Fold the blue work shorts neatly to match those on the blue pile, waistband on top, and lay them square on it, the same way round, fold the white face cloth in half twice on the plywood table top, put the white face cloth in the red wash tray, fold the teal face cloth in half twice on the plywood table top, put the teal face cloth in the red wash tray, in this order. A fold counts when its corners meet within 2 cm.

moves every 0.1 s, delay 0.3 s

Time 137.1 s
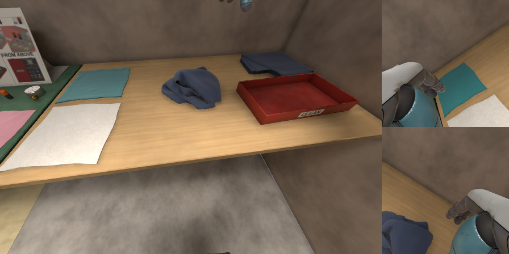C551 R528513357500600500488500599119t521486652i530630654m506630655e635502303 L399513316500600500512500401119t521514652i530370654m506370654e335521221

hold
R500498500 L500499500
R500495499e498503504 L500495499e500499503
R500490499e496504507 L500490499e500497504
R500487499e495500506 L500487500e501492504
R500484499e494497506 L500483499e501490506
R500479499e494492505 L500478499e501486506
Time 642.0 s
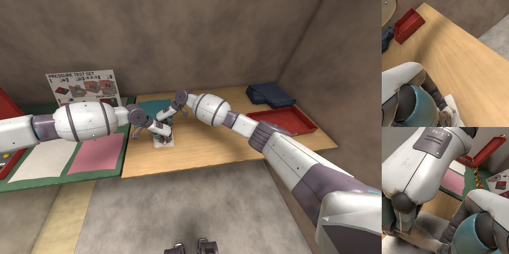C551 R462668383490599490401489490000t521544654i525565655m509556579e579609326 L463667360488599507401489488000t521444652i523422654m509445579e361569290

R503503501 L502504501500500499500
R501502500500500499500 L502503500
hold
hold
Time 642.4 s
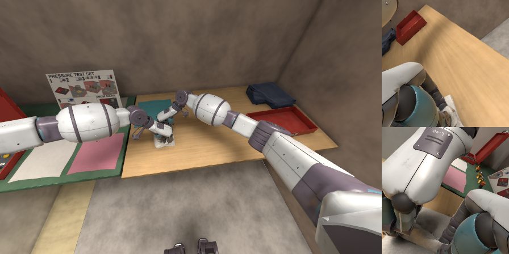C551 R464669383493599490401492489000t521544654i525565655m509556579e579609326 L465669360491599507401492487000t521444652i523422654m509445579e362571290

hold
R500499501t503533487i506467484 L500500500500500499500t504475489
R501498501500500499500t502521492i503481491m500499503 L500499500t502488494i503518494m500500502
R501497501501500498500t501497498i499507499m500500507 L500499501501501498500t501514500i500500499m500501505
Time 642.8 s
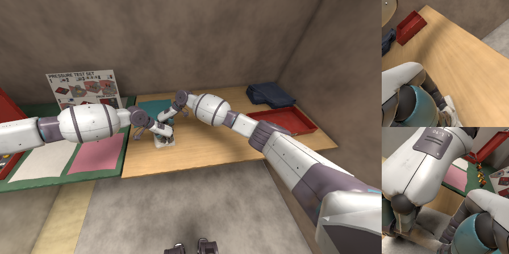C551 R464670383494599490401493489000t521544654i525565655m509556579e579609326 L466669360492599507401492487000t521444652i523422654m509445579e362572290

R502497501501500497500t500481500i496528501m500497510 L501498501501501497500t501525502i498487501m499501511
R503498501500499497500t500477500i497526499m500499510 L502498501501500497500t501531502i498483501m499501507
R504498501500499497500t500481500i497524498m500499505 L503498501500500497500t500530501i498485501
R504499501501500497500t500493500i499507499m500500503 L504500501500501497500t499523499i499495500m500500503
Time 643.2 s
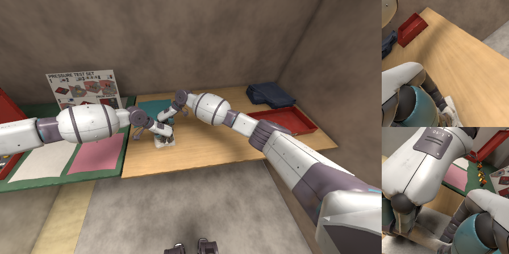C551 R464669383496599491401495489000t521542653i524570655m509555584e579608327 L466669360494599508401495488000t522450651i524423654m509446582e362572290

R505500501501500496500i500501500m500501502 L504500501501501497500t499515499
R506500500 L505500500501500497500t499508499
R506499500500500497500t500501500i500498500 L505500500500500497500t500502500m500499503
R505500501 L505500501500500497500t500498500
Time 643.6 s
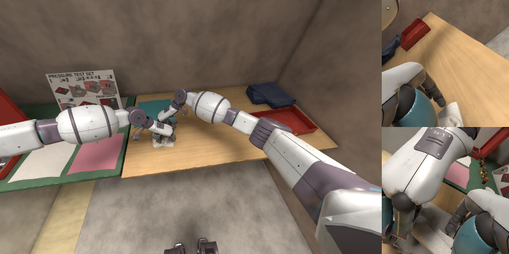C551 R466668384500600492401499488033t521522653i521596654m509553591e579606328 L468668361498600509401499489037t521484653i521406655m508446590e361573289

R503500501500500498500 L504500501t500495500
Lt500493500
Lt500493501
Lt501493501
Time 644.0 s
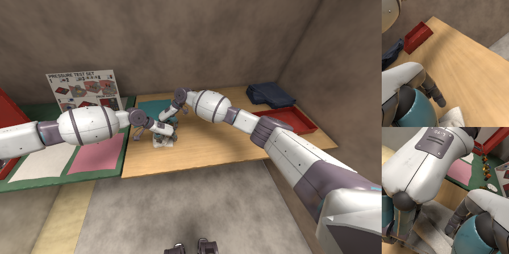C551 R468668384504600492401503488031t521523653i522593654m509554593e580605328 L470668361502600509401503489041t521488652i521406655m508446593e361575288

Lt501497500i501504499
L501500500t501488499i502514498m500500497
Lt501480497i503522496m500501496
hold
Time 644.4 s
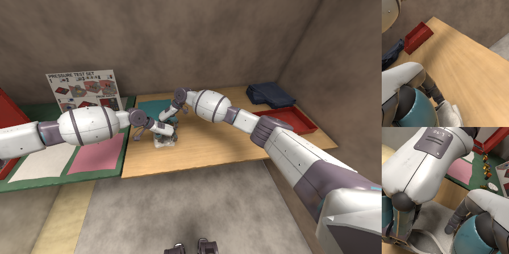C551 R469668384505600492401504488031t521523653i522593654m509554593e580605329 L470668361502600509401503489034t521480653i521406655m508445593e362575288

Lt501491499i501508499m500500496
Lt500500501i500500501m500500496
Lt499503501i499497502m500500496
Lm500500496
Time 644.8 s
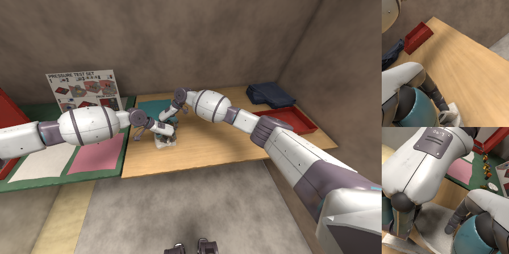C551 R469668384505600492401504488031t521523653i522593654m509554593e580605328 L470668361502600509401503489005t522462651i525427651m509446589e362575288

Lt500502501i500499501m500500496
Lt500502501i500499501m500499498
Lm500499501
Lm500500504
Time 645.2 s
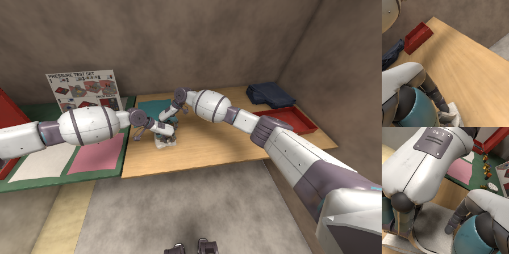C551 R469668384505600492401504488031t521523653i522593654m509554593e580605329 L470668361502600509401503489008t522464652i524425653m509446584e362575288

Lm500500505
Lm500500504
Lt500501500m500500503
Lm500500503
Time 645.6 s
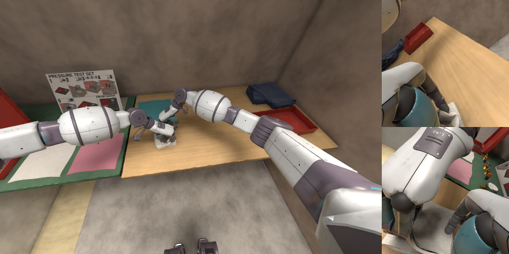C551 R469668384505600492401504488031t521523653i522593654m509554593e580605329 L470668361502600509401503489010t522466653i524424654m509446585e362575288

R501500500500500501500 L499498500i500500501
R501500501500500502500 L498496501
R502500502500500503500 L498494502m500500501
R502499502500500503500 L498493502
R502500501499500503500 L498492501t500499501m500500501
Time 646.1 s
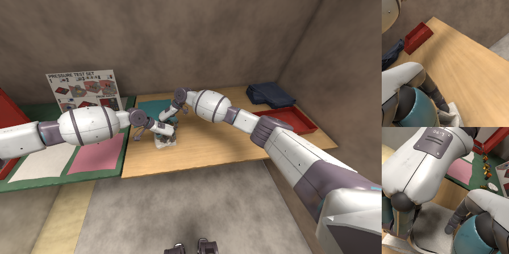C551 R469668384504600492401503488031t521523653i522593654m509554593e580605328 L470668361502600509401503489011t522466653i524424654m509446590e362575288

R501500501499500504500 L497492501
L498495501t500500501i499493500m500500502
L499498501t500504500i499490500
Lt500508500i498488500
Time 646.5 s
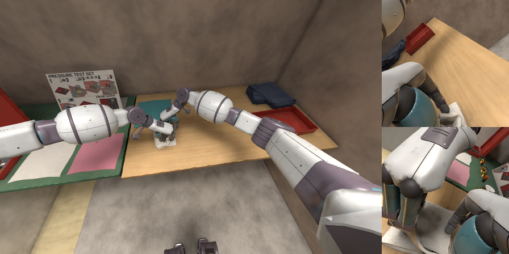C551 R469668385500600491401499488031t521523653i522593654m509554593e582606327 L469665361502600509401503489011t522466653i524424655m509446591e361574288

R500500500 Lt500510500i498489500
Lt500508500
Lt500496500i500503500
Rt500504500i500496500 Lt500491500i501507500
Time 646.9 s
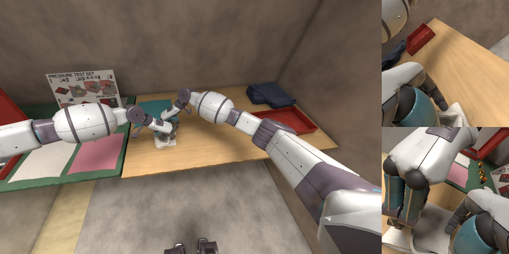C551 R469668385498600491401497488031t521523653i522593654m509554593e582607327 L469664362502600509401503489019t521470654i523414655m509446593e360573287

Lt500492500i501508500
Rt500504500i501495500 Lt500494500i501507500
Rt500504500i501496500 Lt500495500i501507500
Rt500504500i501496500 Li501507500
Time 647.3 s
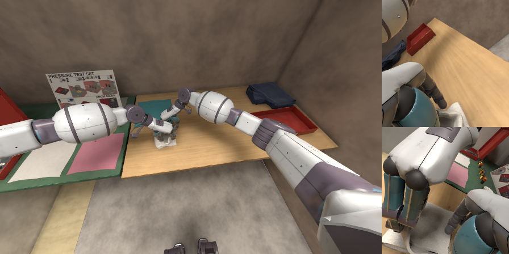C551 R470668385498600491401497488030t521523653i522592655m509554593e582607327 L469664362502600509401503489021t521471654i522412655m509446593e360573287

Rt500504500i500496500 Lt500495500i501507500
Rt500504500i500496500 Lt500495500i501507500
Rt500504500i500496500 Lt500494500i501507500
Rt499504500i500496500 Lt500494500i501507500
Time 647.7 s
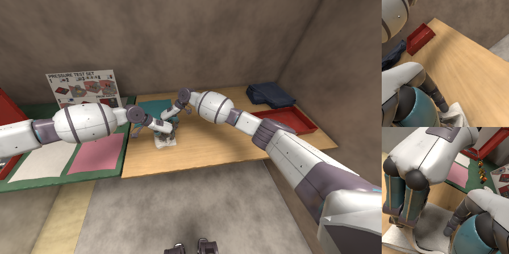C551 R470668385498600491401497488022t522528653i523587655m509554593e582607327 L469664362502600509401503489010t522464654i523421655m509446593e360573287

Rt499504500i500496500 Lt500494500i501507500
Rt500504500i501496500 Lt500494499i501507499
Rt500504500i500496500 Lt500494499i501508498
Rt500504500i500496500 Lt500493499
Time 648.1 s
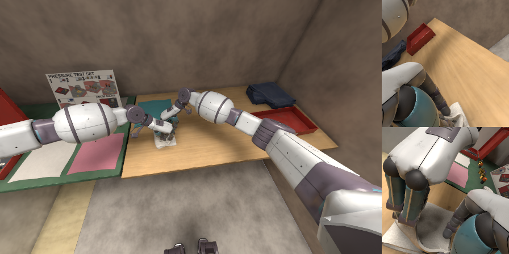C551 R470668385498600491401497488015t522533653i523582655m509554593e582607327 L469664362502600509401503489000t522458654i525429656m509446593e360573287

Rt500504500i500496500 Lt500494498
Rt500504500i500496500 Lt500489496i501512496m500500497
Rt500504500i500496500 Lt501484494i503518494m500501496
Rt500505500i501496500 Lt501483495i503518494
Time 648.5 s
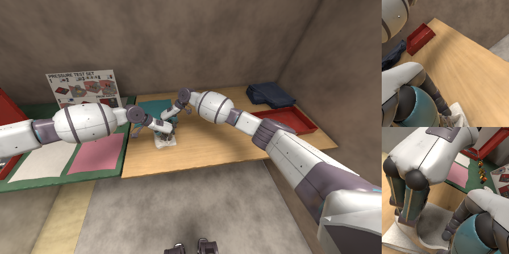C551 R470668385498600491401497488008t521538653i523577655m509554593e582607327 L469664362502600509401503489000t522455654i525432656m509446593e360573287

Rt500505500i501495500 Lm500500496
Rt500505500i501495500 Lm500500496
Rt500505500i500495500 Lt501481494i503517494m500500496
Rt500505500i500495500 Lm500500496
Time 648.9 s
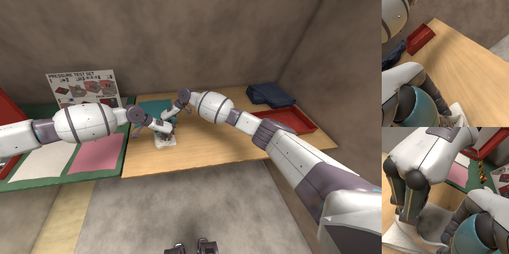C551 R470668385498600491401497488000t521543653i524572655m509554593e582607327 L469664362502600509401503489000t522455654i525434656m509446589e360573287

Rt500506499i501494499 Lm500500496
Rt500507499i501493498 Lm500500496
Rt500506499i501495499 Lm500499497
Rt501511497i502489497m500500498 Lm500499498
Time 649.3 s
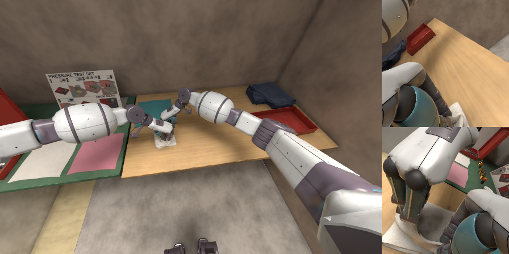C551 R470668385498600491401497488000t521546654i524569656m509554593e582607327 L469664362502600509401503489000t522456654i525435655m509446584e360573287

Rt502516495i503483495m500499496 Lm500498498
Rt502519493i503481493
Rm500500496
Rm500500496
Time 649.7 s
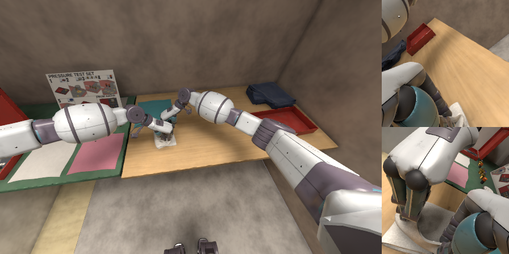C551 R470668385498600491401497488000t521547655i525568656m509554592e582607327 L469664362502600509401503489000t522456654i525435655m509445580e360573287

Rm500500496
Rm500500496
Rm500500496
Rm500500496
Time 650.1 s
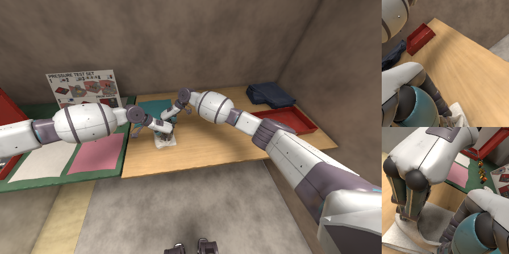C551 R470668385498600491401497488000t522547654i525566656m509554587e582607327 L469664362502600509401503489000t522456654i525435655m509444578e360573287

Rm500500496
Rm500501497
hold
Rm500502499
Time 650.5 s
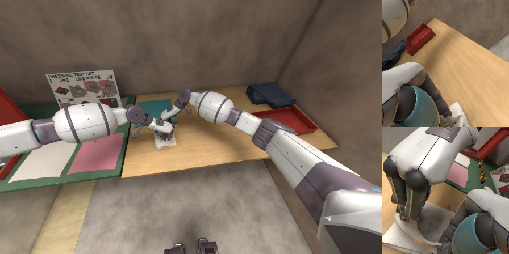C551 R470668385498600491401497488000t521547654i525566656m509554582e582607327 L469664362502600509401503489000t522456654i525435655m509444578e360573287

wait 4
R500498500 L500498500
R499495500 L500496500e499495501
R499494500 L500494500e499494501
R498494499 L500494499e499496500
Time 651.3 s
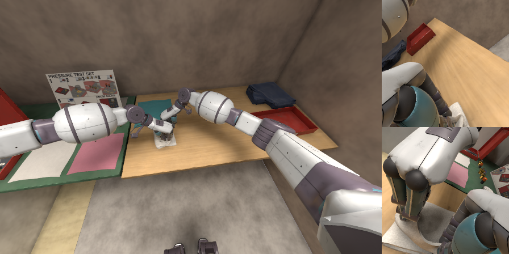C551 R470668385498600491401497488000t521547654i525566655m509556579e582607327 L469664362502600509401503489000t522456654i525435655m509444578e360573287

R498495499 L499495499e499498499
R498495500 L499495500e499497499
R498494500 L499495500
R498494500 L500495499
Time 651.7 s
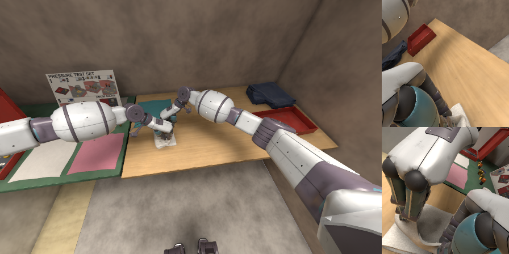C551 R469666385498600491401497488000t521547654i525566655m509556579e582606327 L469662362502600509401503489000t522456654i525435655m509444578e360572287

R498495499 L499495500
R498495500 L499495500
R498494500 L499495500
R498494500 L499495500
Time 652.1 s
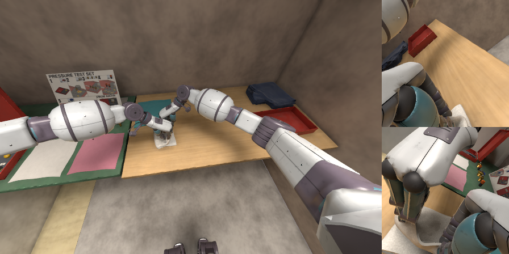C551 R468664385498600491401497488000t521548654i525566655m509556579e582605328 L468660362502600509401503489000t522456654i525435655m509444578e359571287

R497495500e501496503 L499495500
R497495500 L499495500
R497495500 L499495499
R497494500 L498495500
